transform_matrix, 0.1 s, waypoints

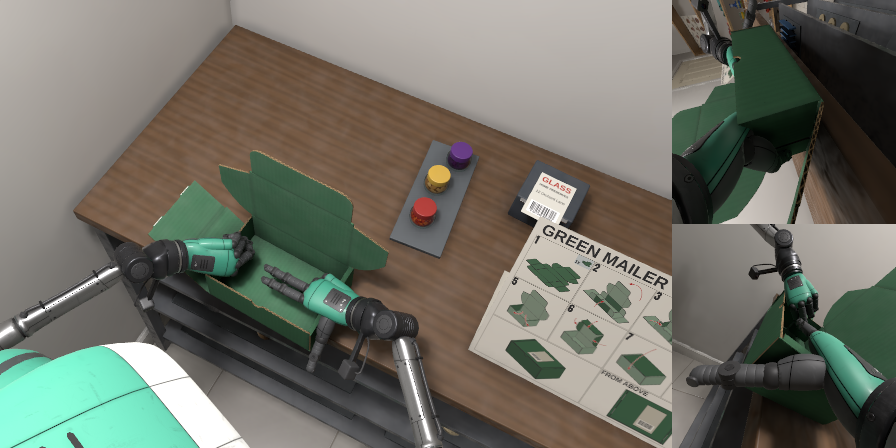R 469 38 9, 7 38 -92, 9 92 38, 96, tips 105 -13 76, 27 146 94, 4 156 100, -9 29 84, -15 32 75. L 521 211 42, 87 2 -50, -3 100 -1, 0, tips 12 -38 124, 25 -49 125, 7 -51 124, -10 -43 56, -22 -41 51. Base. Camera 38 -180 1124, 48 19 -85, 45 -89 5
right matrix: -0.993 0.092 0.075 0.469 0.113 0.920 0.376 0.038 -0.034 0.382 -0.924 0.009; gripper: 0.096; thumb: 0.105 -0.013 0.076; index: 0.027 0.146 0.094; middle: 0.004 0.156 0.100; ring: -0.009 0.029 0.084; little: -0.015 0.032 0.075
left matrix: -0.496 -0.034 0.868 0.521 -0.025 0.999 0.025 0.211 -0.868 -0.009 -0.496 0.042; gripper: 0.000; thumb: 0.012 -0.038 0.124; index: 0.025 -0.049 0.125; middle: 0.007 -0.051 0.124; ring: -0.010 -0.043 0.056; little: -0.022 -0.041 0.051
base: 0.000 0.000 0.000

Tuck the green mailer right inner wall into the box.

right matrix: -0.987 0.135 0.083 0.469 0.157 0.903 0.400 0.041 -0.021 0.408 -0.913 -0.007; thumb: 0.104 -0.012 0.079; middle: 0.004 0.157 0.098; ring: -0.009 0.025 0.076; little: -0.016 0.030 0.071
left matrix: -0.475 -0.022 0.879 0.522 -0.010 1.000 0.019 0.212 -0.880 0.000 -0.476 0.032; thumb: 0.019 -0.067 0.110; index: 0.019 -0.034 0.118; middle: 0.005 -0.041 0.118; ring: -0.011 -0.043 0.056
